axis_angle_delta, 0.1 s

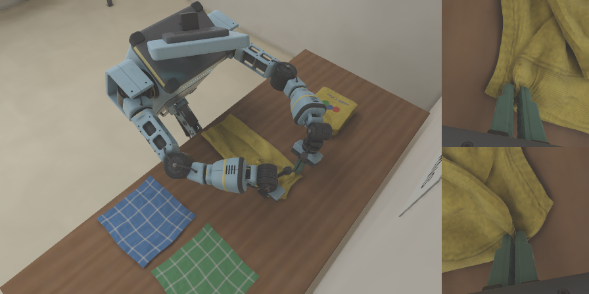R 664 -89 797, 3 31 -95, 100 -7 1, 3. L 676 74 798, -2 -32 -95, -100 7 -1, 7. Base. Camera 905 -710 1903, -39 47 -79, 74 67 4

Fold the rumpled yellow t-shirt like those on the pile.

right position: -0.1 0.0 -0.4; rotation: 0.35 0.94 0.02 0.5; gripper: 0.0
left position: -0.1 0.1 -0.4; rotation: 0.45 0.88 -0.12 0.4; gripper: 0.6
base: 0.0 0.0 0.0
